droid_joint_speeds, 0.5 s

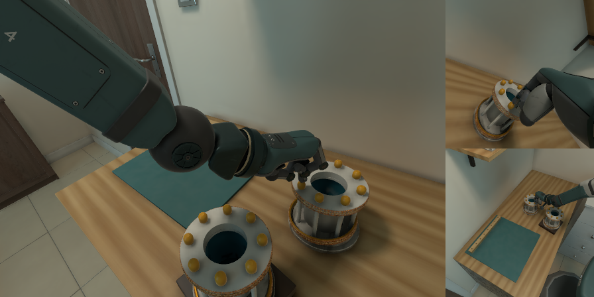R joints 20 33 112 -24 6, 664 -194 145, 37 -7 -93, 85 -38 37, 0, tips 21 44 80, 17 46 124, 6 44 74. Torso joints 619. Base. Camera 403 -362 425, 44 70 -57, 79 -61 -13

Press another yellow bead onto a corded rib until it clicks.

[0.10, 0.00, -0.06, 0.05, 0.00, 1.00, 0.000, 0.000, 0.000, 0.002, -0.002, -0.001, 0.000, 0.000, 0.000, 0.001, 0.000, 0.000, 0.000]
